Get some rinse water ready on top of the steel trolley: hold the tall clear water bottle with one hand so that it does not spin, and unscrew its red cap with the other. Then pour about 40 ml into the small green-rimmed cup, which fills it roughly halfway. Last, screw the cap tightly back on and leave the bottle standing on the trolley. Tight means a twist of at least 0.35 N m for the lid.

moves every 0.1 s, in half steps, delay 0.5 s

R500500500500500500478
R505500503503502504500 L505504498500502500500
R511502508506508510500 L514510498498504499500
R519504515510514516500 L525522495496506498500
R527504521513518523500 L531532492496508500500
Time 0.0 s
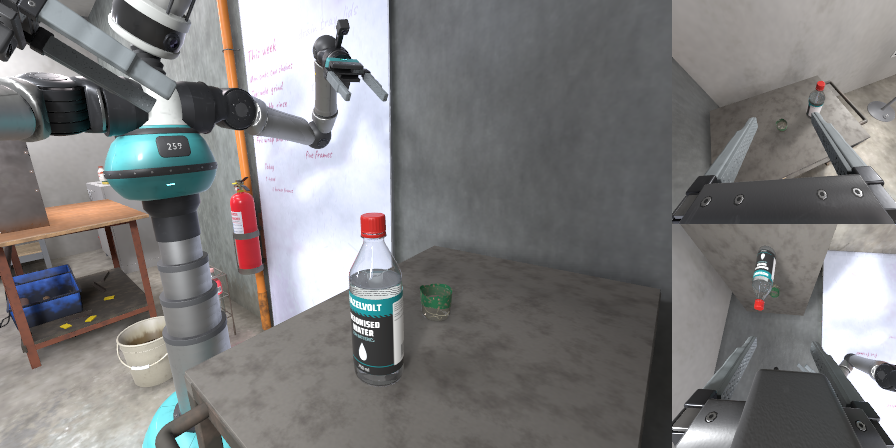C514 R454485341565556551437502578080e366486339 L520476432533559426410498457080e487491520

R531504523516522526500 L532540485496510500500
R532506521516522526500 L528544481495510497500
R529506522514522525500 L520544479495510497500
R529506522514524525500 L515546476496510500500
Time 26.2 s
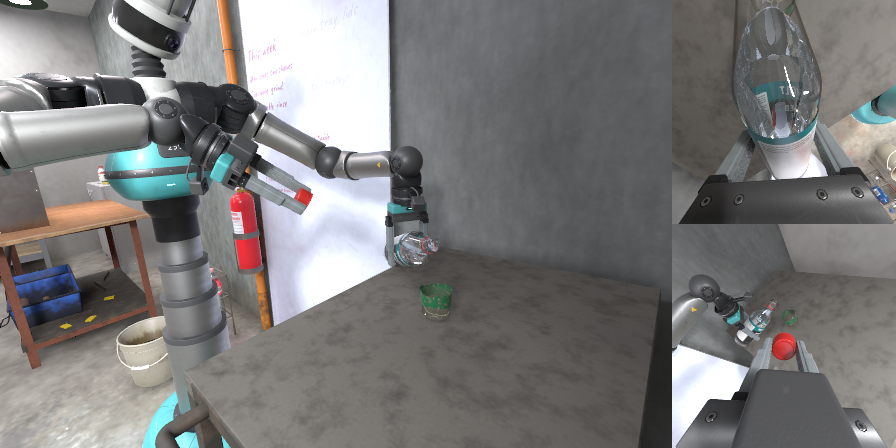C514 R487522383580558515482547414033e380493341 L539571432499600504401500484065e496512482

hold
hold
hold
hold
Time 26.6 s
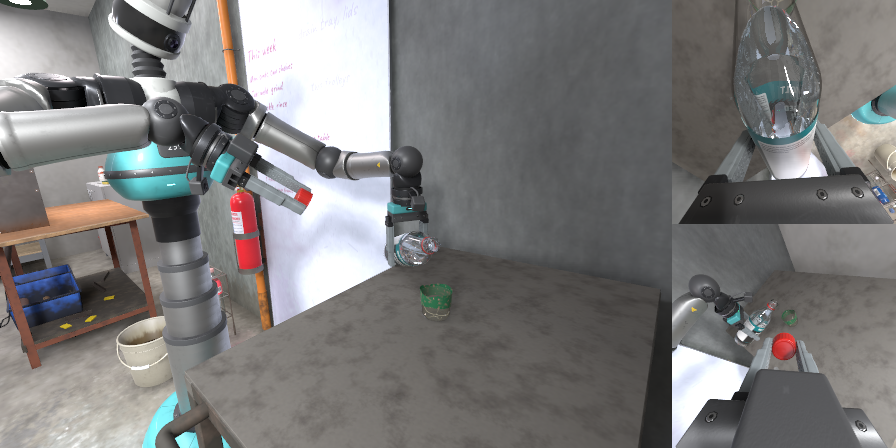C514 R487522383580558515482547414033e380493341 L539571432499600504401500484065e496512482

hold
hold
hold
L501500503506500501500
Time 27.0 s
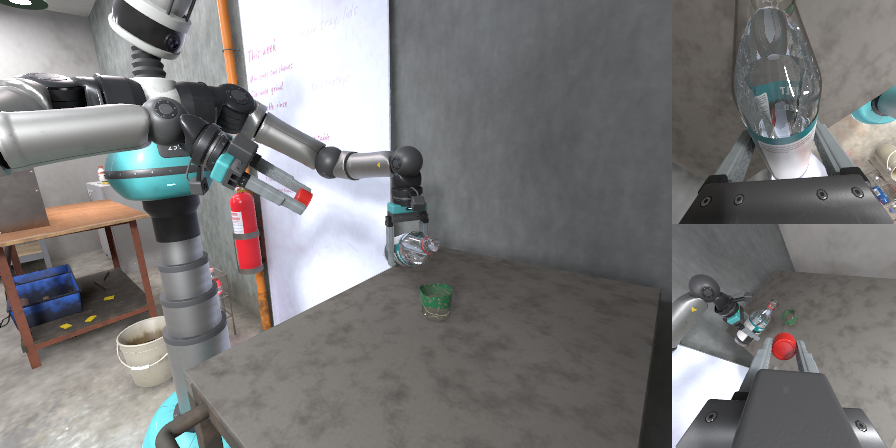C514 R487522383580558515482547414033e380493341 L539571432499600504401500484065e496512482

L500504504512500502500
L500506504514500503500
L499504506515500501500
L499504506513500500500
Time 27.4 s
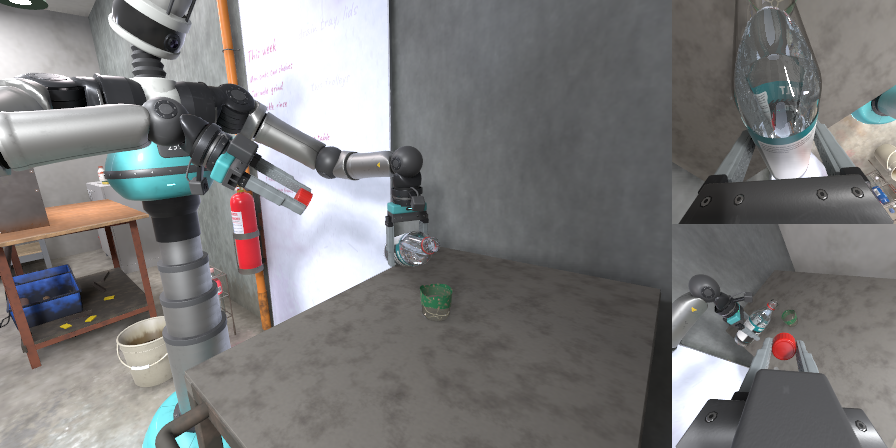C514 R487522383580558515482547414033e380493341 L539571432499600504401500484065e496512482

L499504506511500501500
L500502504510500503500
L499500502508500502500
L499500502507500499500
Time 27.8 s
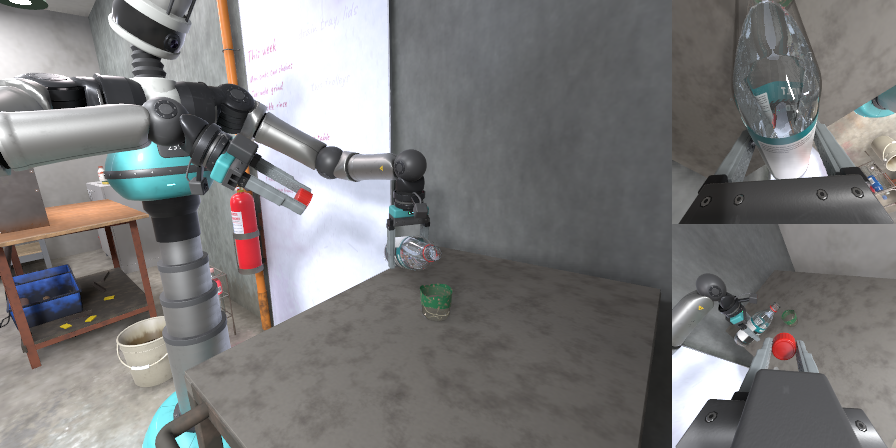C514 R487522383580558515482547414033e380493341 L539573433498599513401500484065e497512478

L499500502506500501500
hold
hold
hold
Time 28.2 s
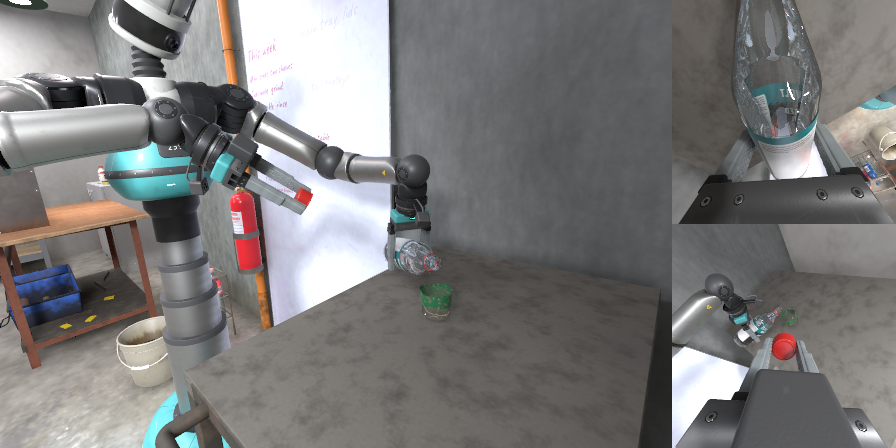C514 R487522383580558515482547414033e380493341 L539574434496598521401500484065e497512474

hold
L499496502501500498500
L499494502
L500494500502500501500
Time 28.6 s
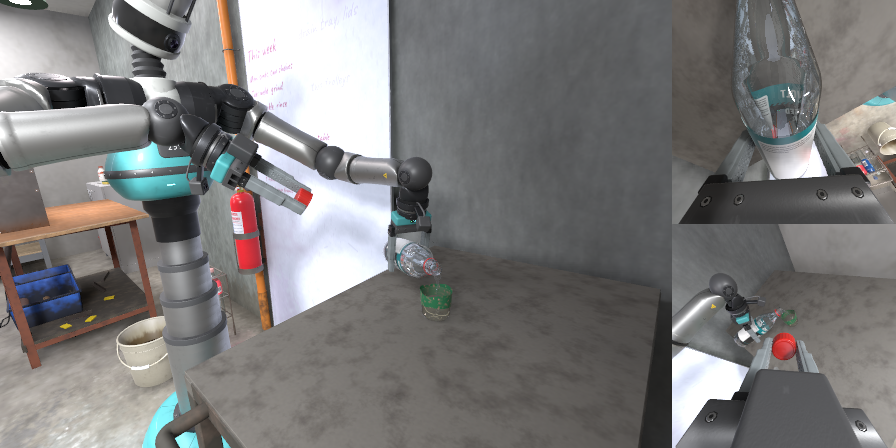C514 R487522383580558515482547414033e380493341 L539575434496597524401499484065e497511471

hold
hold
hold
hold
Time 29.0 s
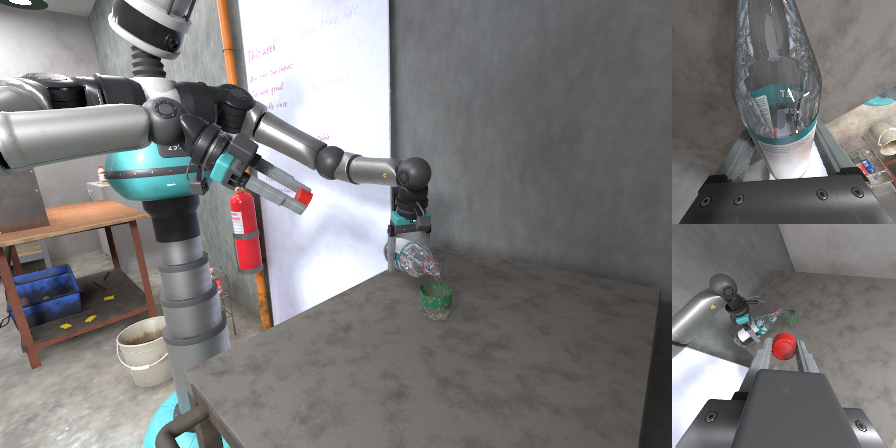C514 R487522383580558515482547414033e380493341 L539575435496597524401500484065e497511472

hold
hold
hold
hold
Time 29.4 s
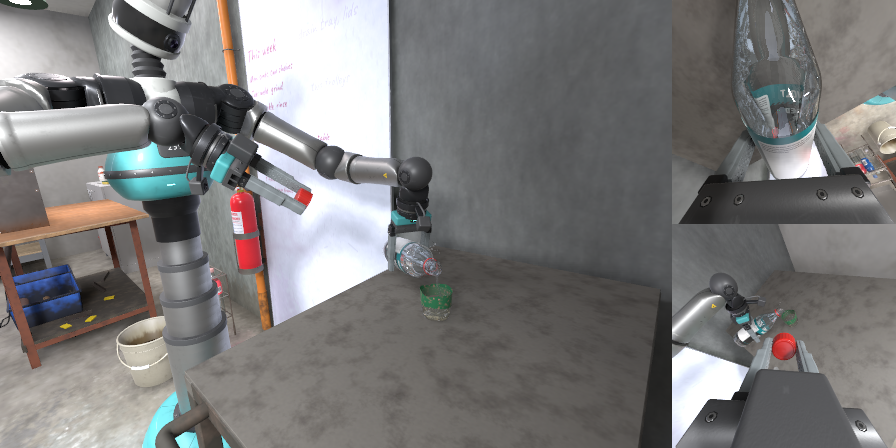C514 R486522383580558515482547414033e380493341 L539575435496597525401500484065e497511471

hold
hold
hold
hold
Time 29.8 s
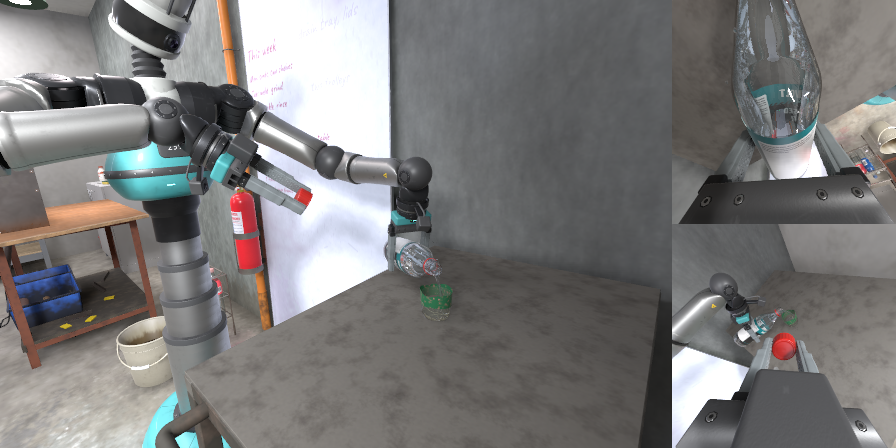C514 R486522383580558515482547414033e380493341 L539575435496597525401500484065e497511471

hold
hold
hold
hold
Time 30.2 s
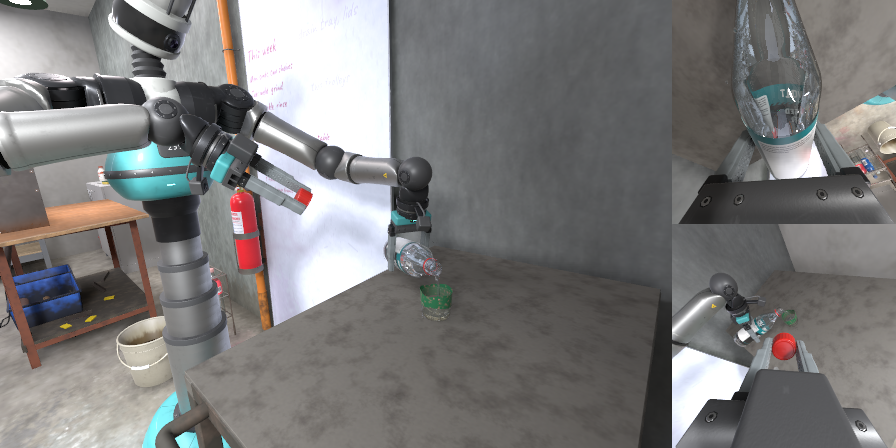C514 R486522383580558515482547414033e380493341 L539575435496597525401500484065e497511471

hold
hold
L500496500498500499500
L500492496490500497500
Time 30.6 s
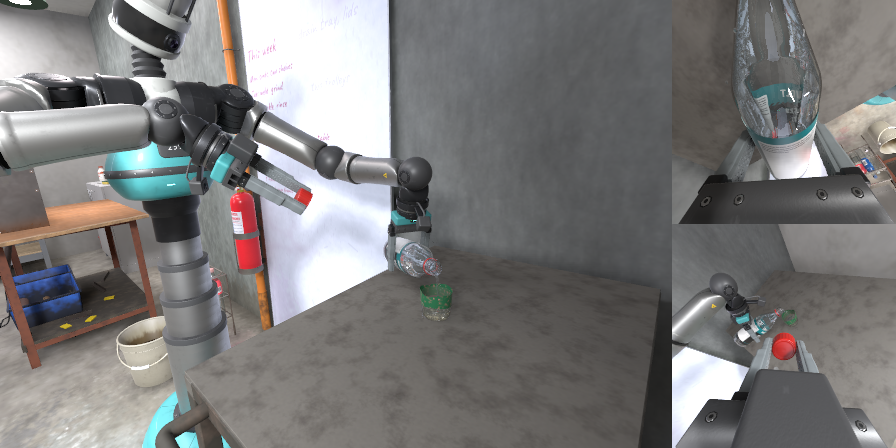C514 R486522383580558515482547414033e380493341 L539575435496597525401500484065e497511471

L500486491481500497500
L500484491481500497500e493506530
L501486494485500499500
L499490493489500499500
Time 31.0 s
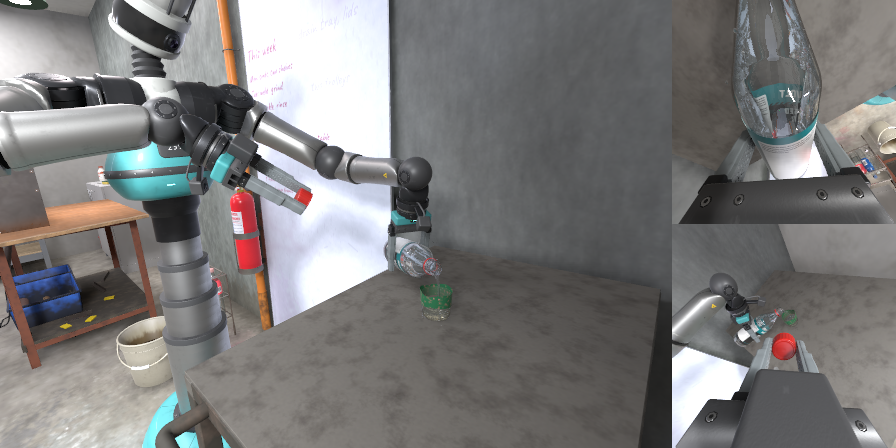C514 R487522383580558515482547414033e380493341 L539575435496597525401500484065e497511471

L500492496494500499500
hold
hold
hold
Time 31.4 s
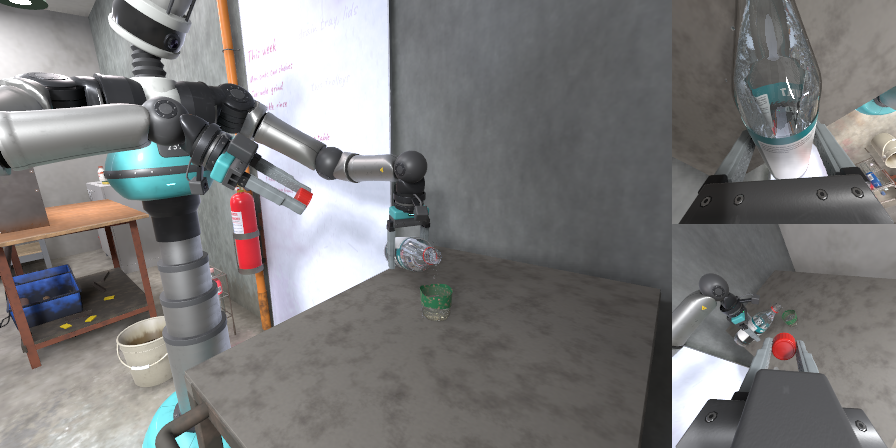C514 R486522383580558515482547414033e380493341 L539573433498599513401500484065e497512477

hold
hold
hold
hold
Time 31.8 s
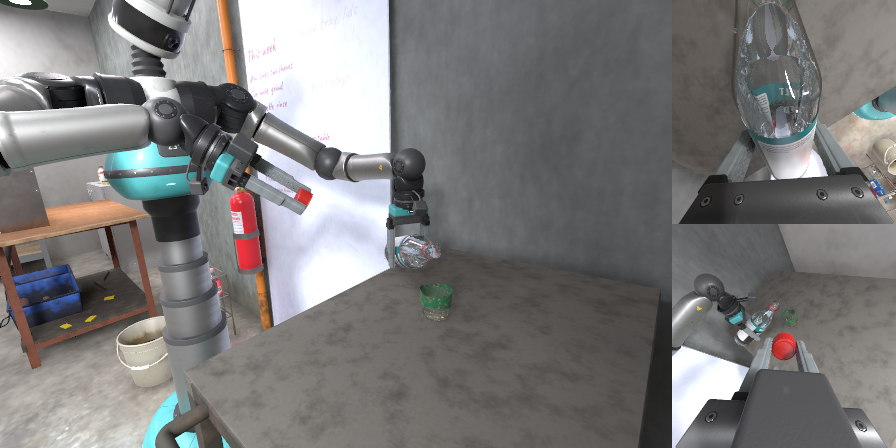C514 R486522383580558515482547414033e380493341 L539572432498600509401500484065e496512479

hold
hold
hold
hold
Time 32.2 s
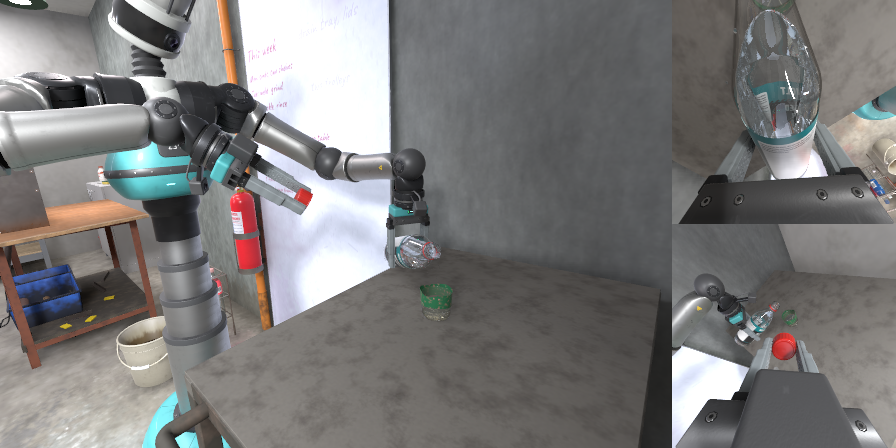C514 R486522383580558515482547414033e380493341 L539572432498600509401500484065e496512479

hold
hold
hold
L499492497494500499500
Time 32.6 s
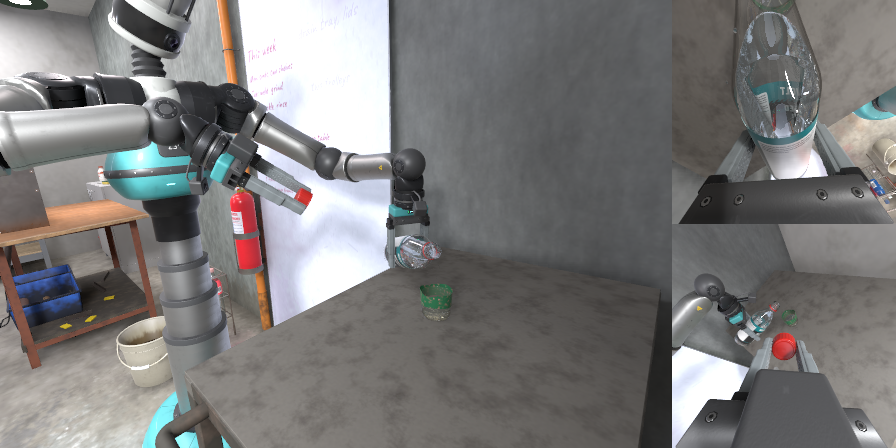C514 R486522383580558515482547414033e380493341 L539572432498600509401500484065e496512479

L500486491488500498500
L493478483481500497500
L485472472477500497500
R503492495499500506500 L471470456472500497500
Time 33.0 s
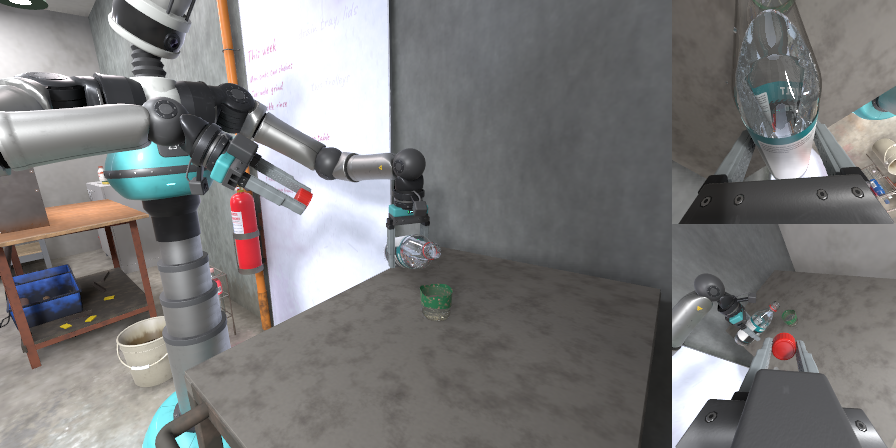C514 R486522383580558515482547414033e380493341 L539572432498600509401500484065e496512479

R506484488496500516500 L459470440468502497500
R509474482493500526500 L453476430467502498500
R510468481492500532500 L450480424467502498500
R511466479493500535500 L444482417464502499500
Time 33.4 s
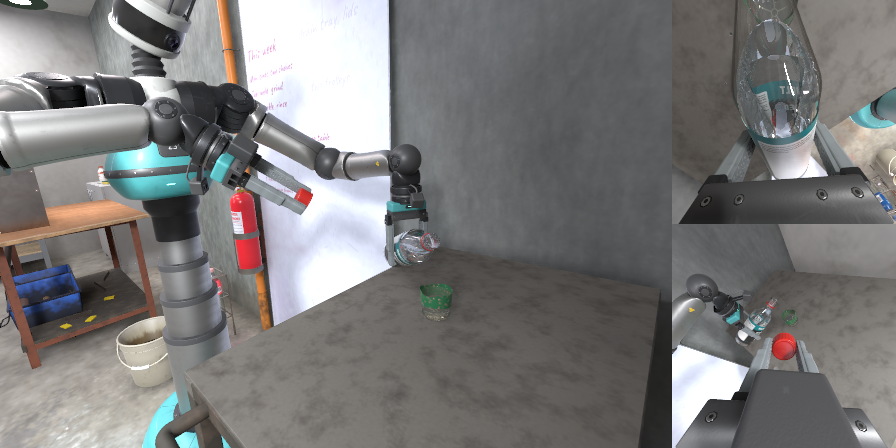C514 R487522383580558515482547414033e380493341 L538569429500600498401500484065e496512483

R511468479493502535500 L444482417465504498500e471536499
R508470480493502535500 L443486418465504498500
R508472481493500535500 L443490416463502497500
R508476481494500533500 L443492418466502496500
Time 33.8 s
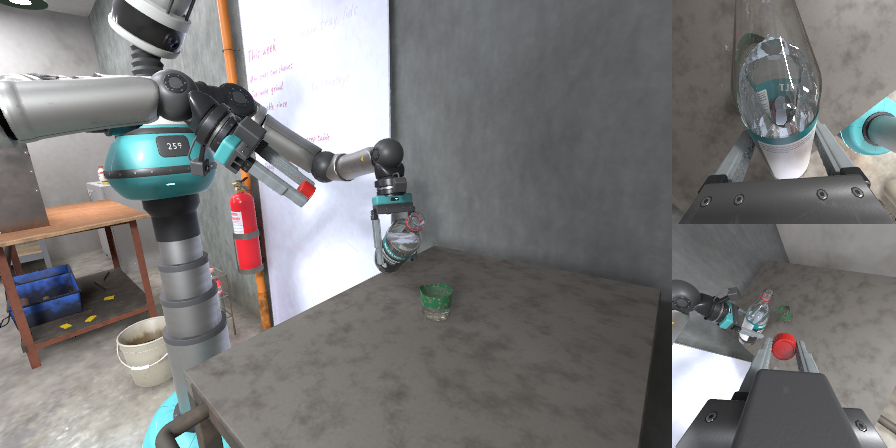C514 R488517380572569513476542412033e385486340 L529565416503596474401499485065e493515488

R507482483494500533500 L443494418466504496500
R507488483493500535500 L443498418465504498500
R504494484491502534500 L447500425465504498500
R503500486491502534500 L449502428464502495500
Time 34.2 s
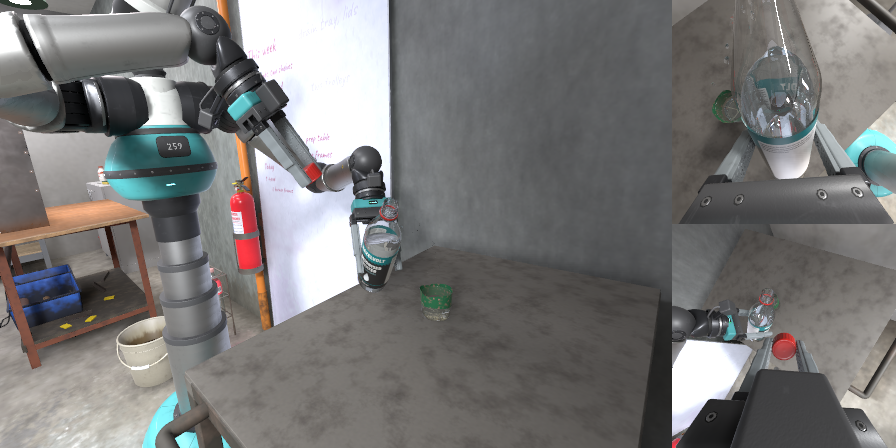C514 R491511376551586509466529411033e398473343 L517562397504586449401497488066e487522488

R503510486494500533500 L453506435467502494500
R501522489494500529500 L463508447471502496500
R500534491495500522500 L475506462475502496500
R501542494496500512500 L482508475481502497500
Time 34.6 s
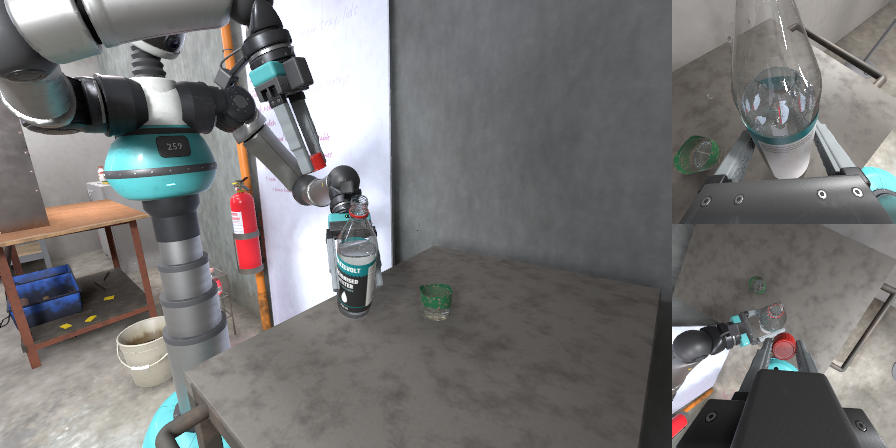C514 R492507372527596505460516410033e411464351 L505562379504569428400497491066e478531485

R500542496 L487506482488502498500
R501536498 L490506488492500498500
R500526500 L496504495494500499500
R499514502 L498502499
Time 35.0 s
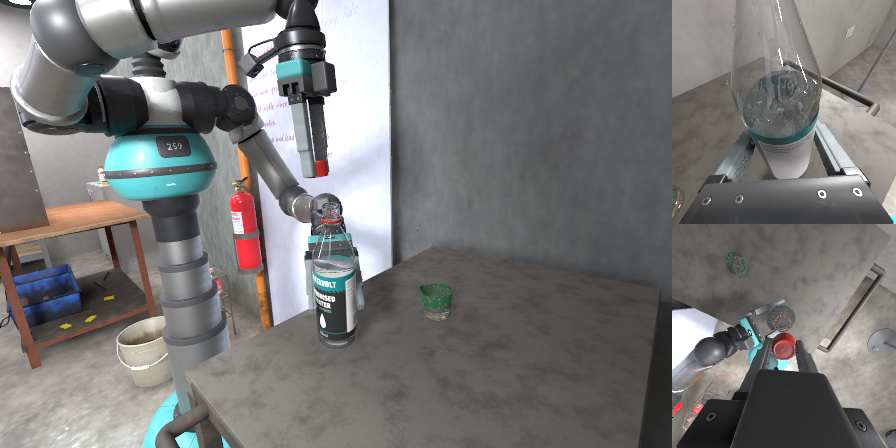C514 R492511370503600501458502409033e423461362 L496564366505550413400499493066e469537481

R500508500
hold
hold
hold
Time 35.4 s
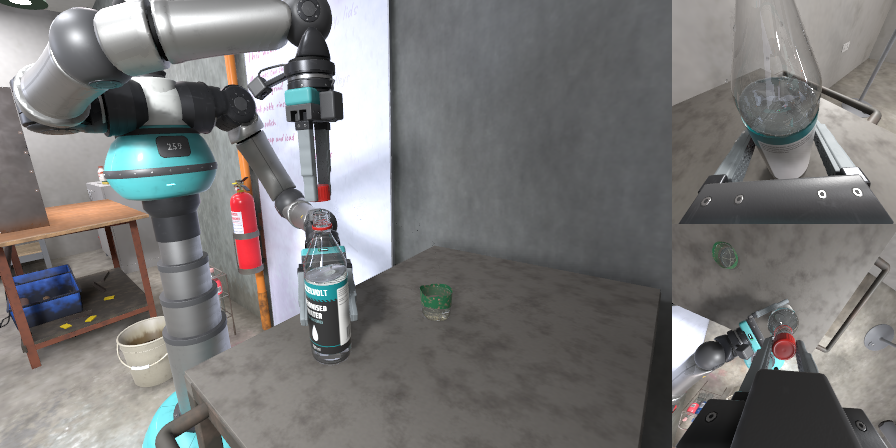C514 R492518369500600500458500409033e426465364 L494566362506542409400500494066e466539480

R499502502
R498506504
R499510502
R499510502
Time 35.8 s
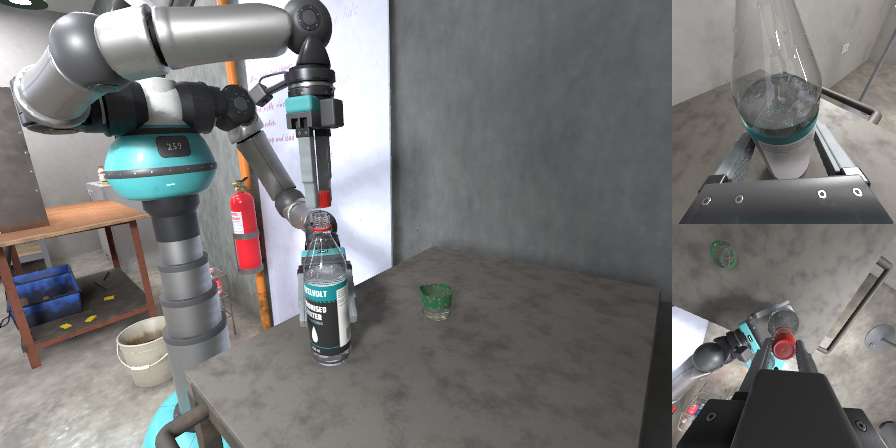C514 R492521369500600500458500409033e426466363 L493566362505541409400500494065e466539480

R500512500
R500514500
R500516500
R497516501
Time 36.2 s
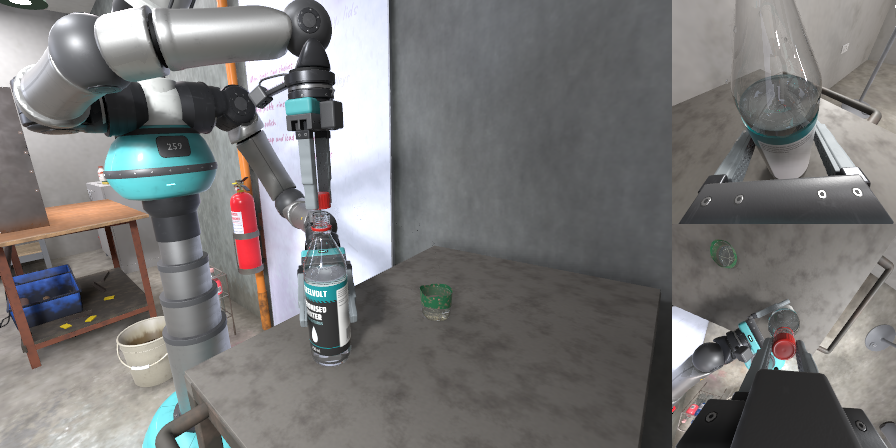C514 R492522369500600500458500409033e425467363 L493566362505541409400500494065e466539480

R498514499
R500512500500504500500
R502506501500524500500
R500502500500548500500 L500498500500500500505
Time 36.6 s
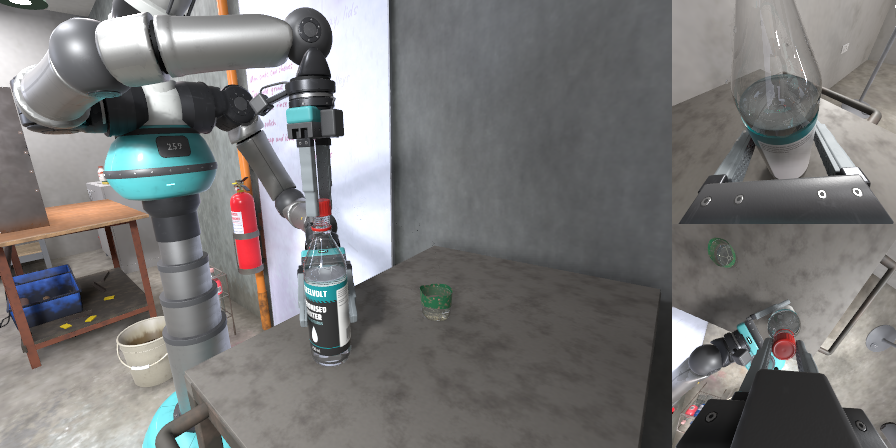C514 R492524369500600500458500409033e425468363 L493566362505541409400500494065e466539480

R500502500500576500500
R498502499500596500500
R500502500498606499500
R500502500498608499500
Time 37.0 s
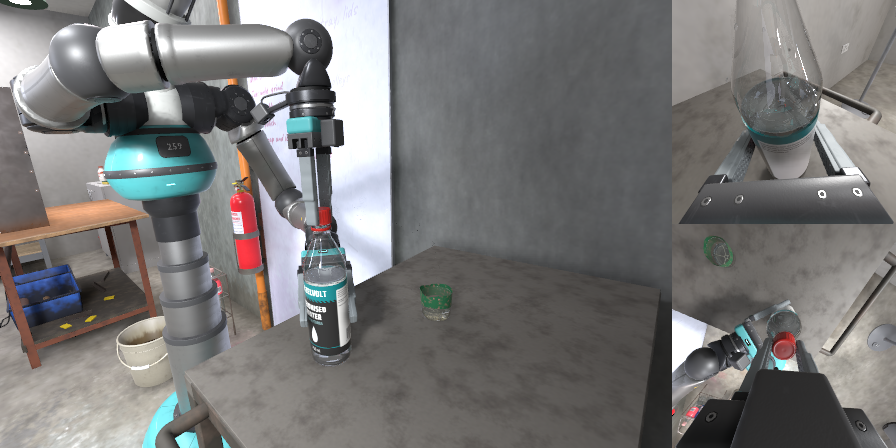C514 R492527369500600500457500410033e425470363 L493566362505541409400500494065e466539480

R498502499500608500500
R498502499500608500500
R498502499499608502500
R500502500499610502500
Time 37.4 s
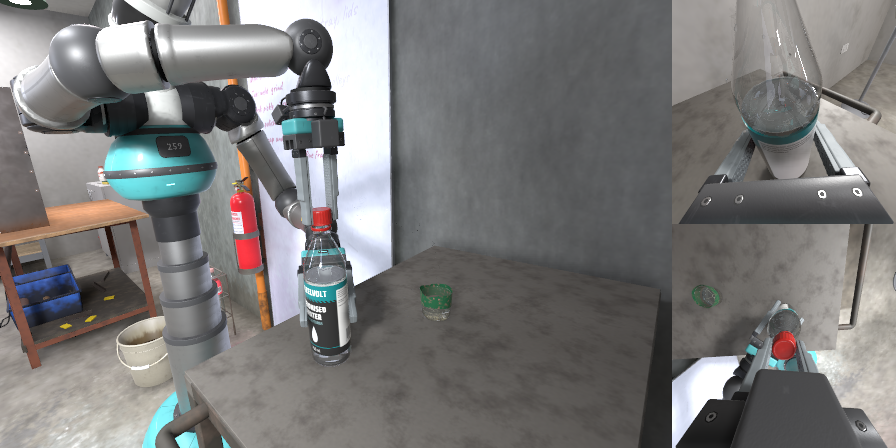C514 R492527369500600500412500453033e425470363 L493566362505541409400500494065e466539480

R498502499499610502500
R497502501499608502500
R497502501499608502500
R497502501499610502500
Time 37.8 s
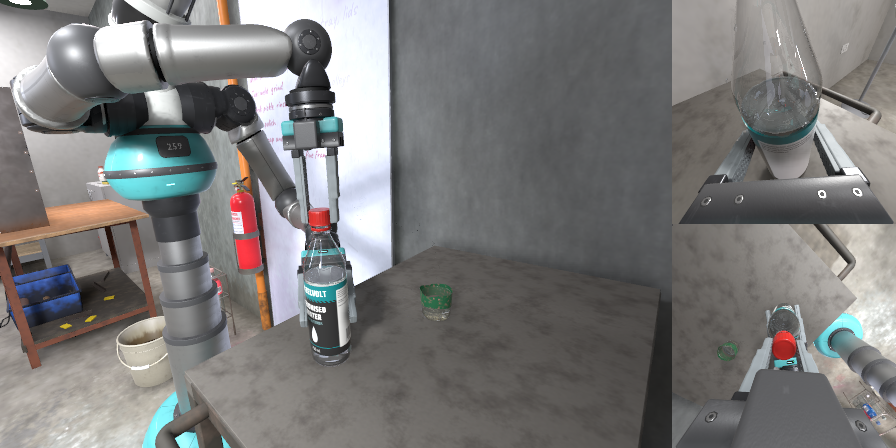C514 R492528369501600501405501532033e425470362 L493566362505541409400500494065e466539480

R497502501499608502500
R497502501499608502500
R497502501502608501500
R497502501502608501500
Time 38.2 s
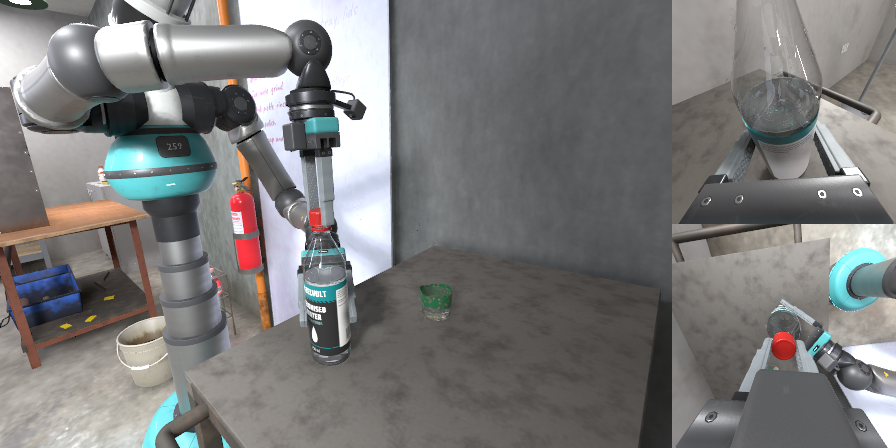C514 R492528369501600500459500591033e425470362 L493566362505541409400500494065e466539480

R499502502501610503500
R499502502501608503500
R499502502502608501500
R497502501500608500500
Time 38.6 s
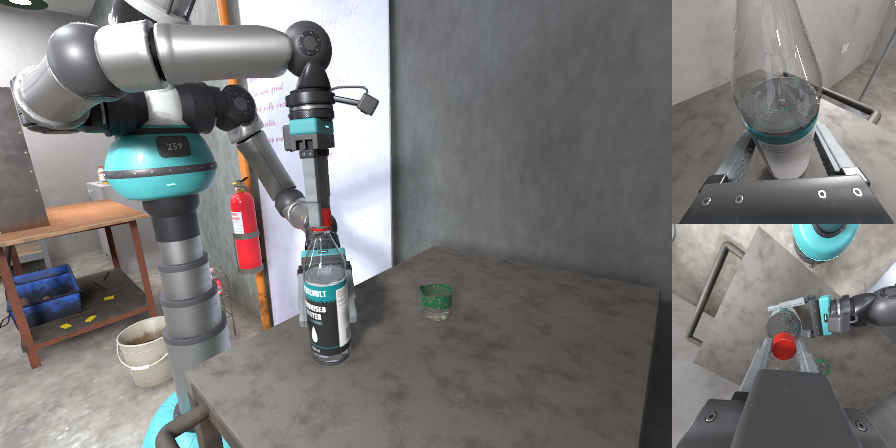C514 R492528369501600500538500592033e425470362 L493566362505541409400500494065e466539480

R499502502500608500500
R499502502502602501500
R500502500502576501500
R502502501500550500500 L502498501
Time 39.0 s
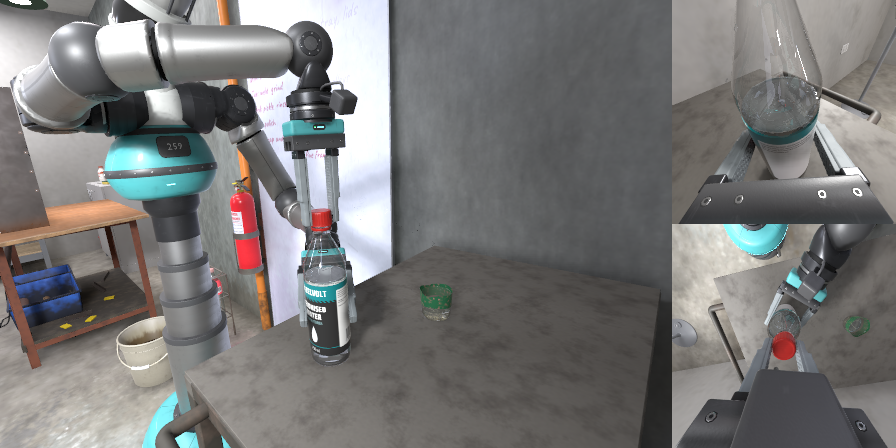C514 R492528369500600500594500535033e425469363 L493566362505541409400500494065e466539480

R501502503500528500500 L502498501500494500500
hold
hold
hold
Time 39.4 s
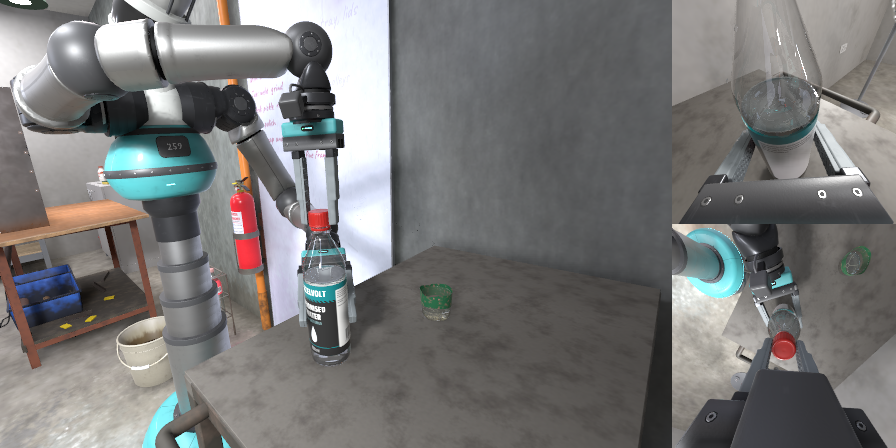C514 R492528369500600500592500462033e425469363 L493566362504541409400500496065e467538480

R500502500501508498527 L504502500501494498515
hold
hold
L499506502502496501500
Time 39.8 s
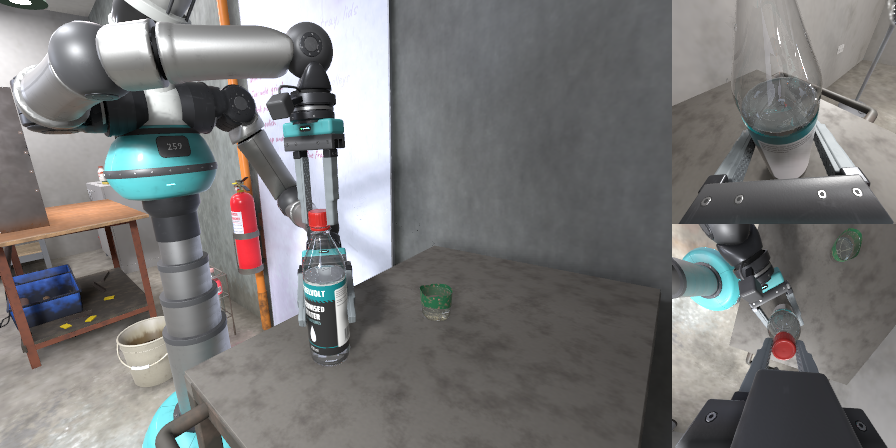C514 R492528369500600499587500450033e425469363 L493566362503540409400500497065e468538480

hold
hold
R501494498 L498502504
R501482498 L498496512
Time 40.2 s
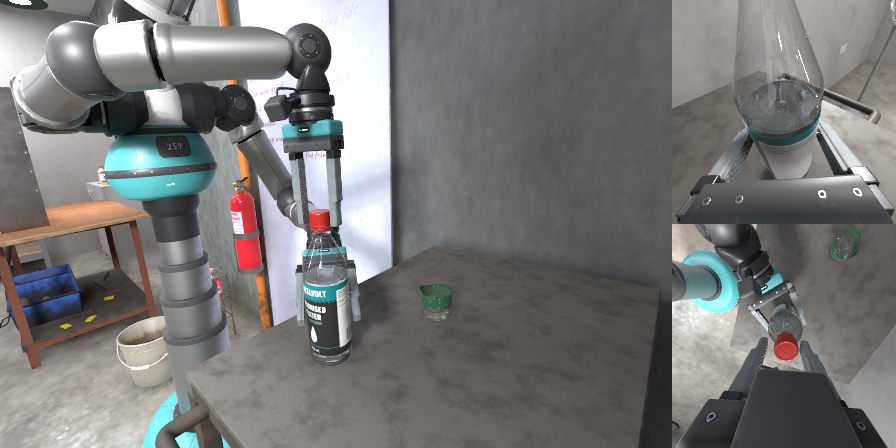C514 R492528369500600500585500448052e425469362 L493566362504540409400500495079e467538480

R502466501 L499488529
R501448503 L497480548
R499436502 L496472563
R500432500 L495470570
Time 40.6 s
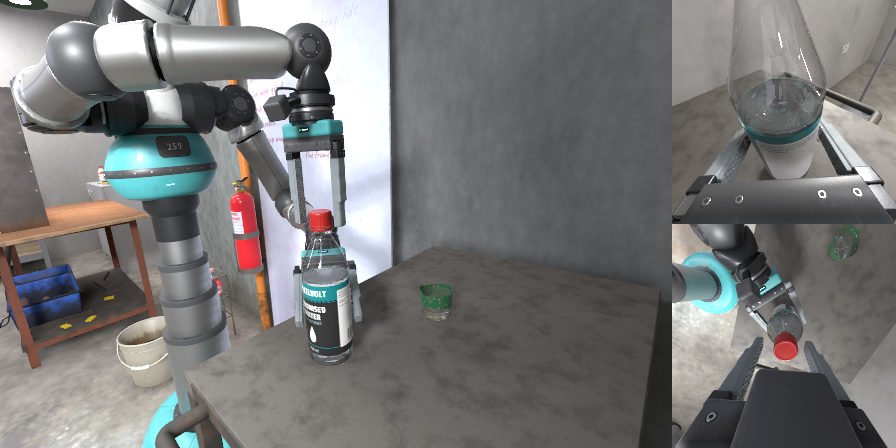C514 R492528369500600500585500447060e425469362 L493566362506540409400500494080e466539480

R500436500 L496470568
R500446500 L497474557
R500458500 L495480545
R500472500 L496486529e496488529
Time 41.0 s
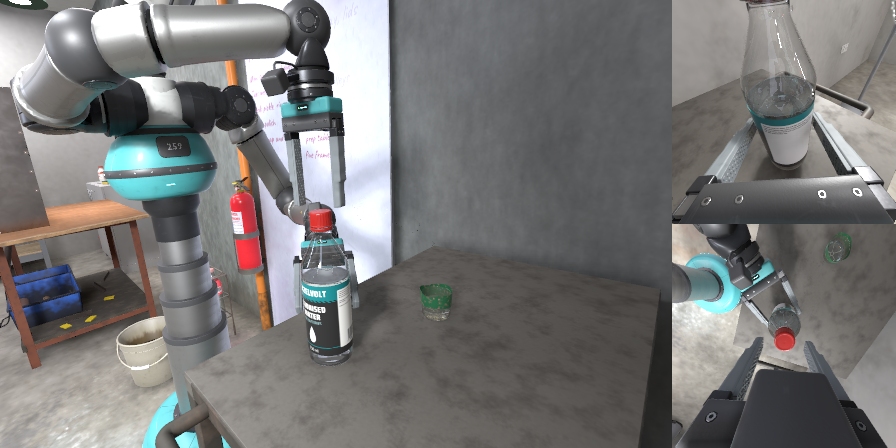C514 R492519369501600500585499447060e425466363 L493563370506541409400500494080e466538486

R500484500 L499492515e497494514
L500498504e500496504
Le502498501
hold
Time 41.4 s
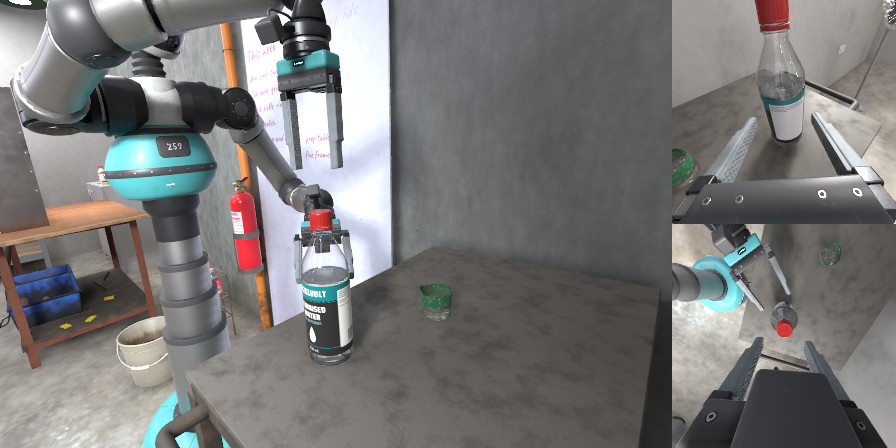C514 R492506369501600500585499447060e425458365 L492556384506541409400500494080e466533501

hold
hold
hold
hold
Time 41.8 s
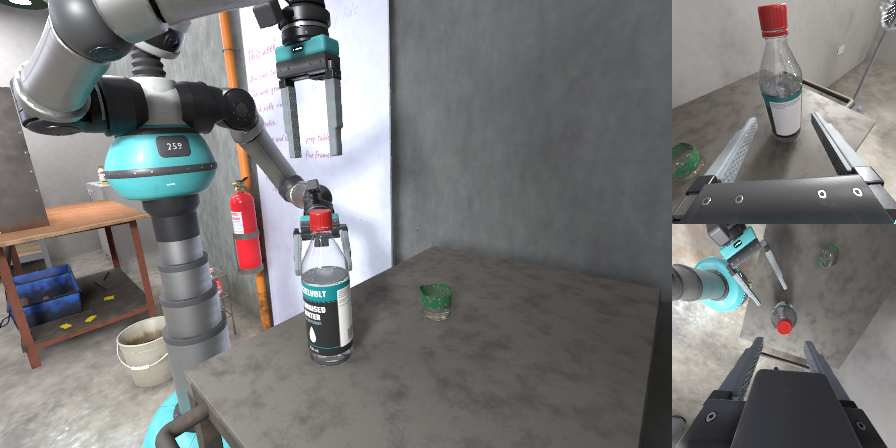C514 R492503369501600500585499447060e426456366 L492555387506541409400500494080e465531505

hold
hold
hold
hold
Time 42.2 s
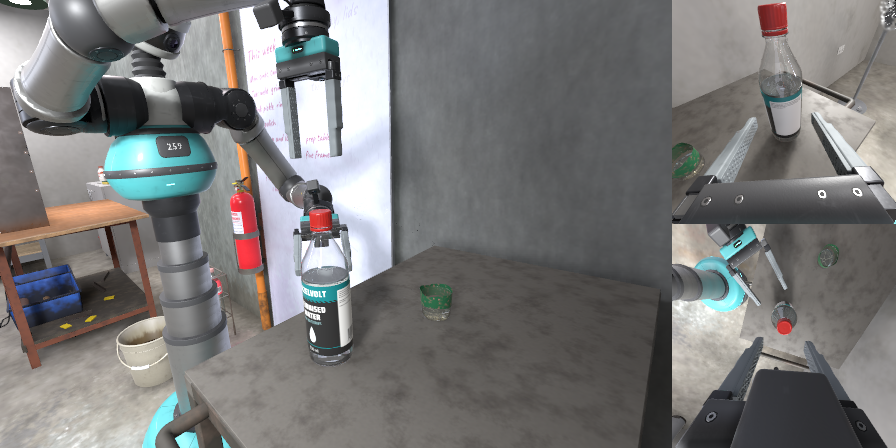C514 R492503369501600500585499447060e426456366 L492555387506541409400500494080e465531505

hold
hold
hold
hold
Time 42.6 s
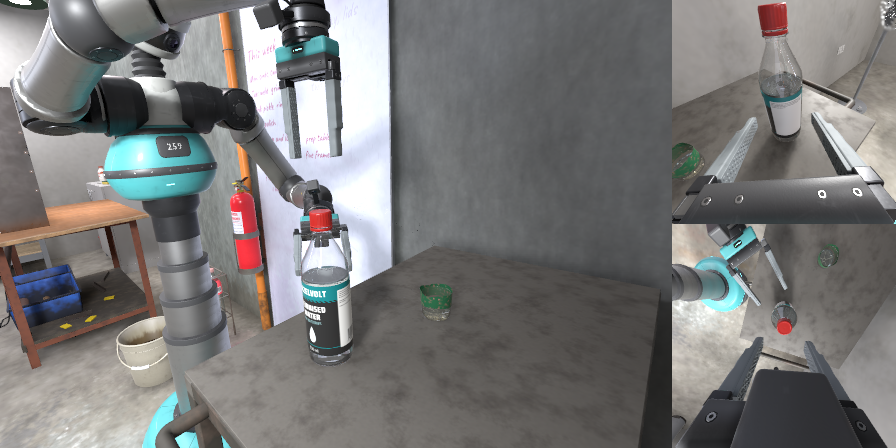C514 R492503370501600500585499447060e426456366 L492555387506541409400500494080e465531505

hold
hold
hold
hold
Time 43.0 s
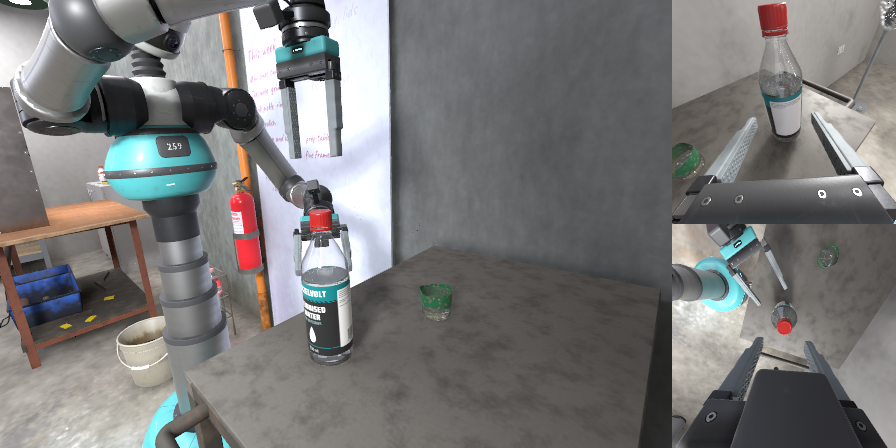C514 R492503369501600500585499447060e426456366 L492555387506541409400500494080e465531505

hold
hold
hold
hold
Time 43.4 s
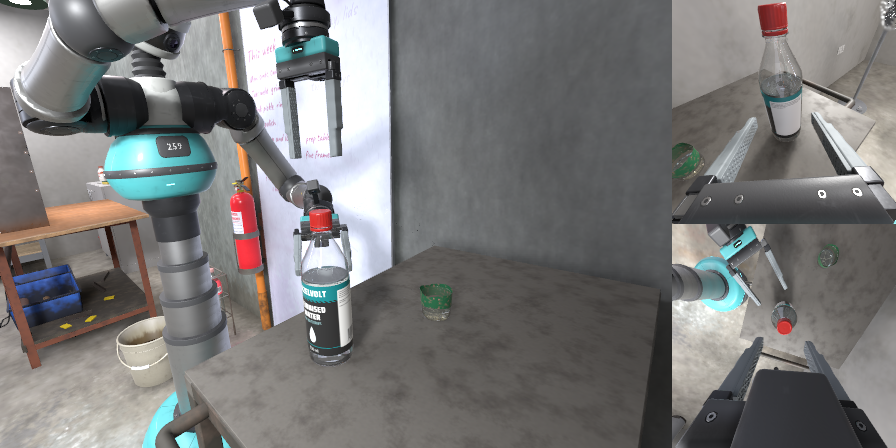C514 R492503369501600500585499447060e426456366 L492555387506541409400500494080e465531505

done
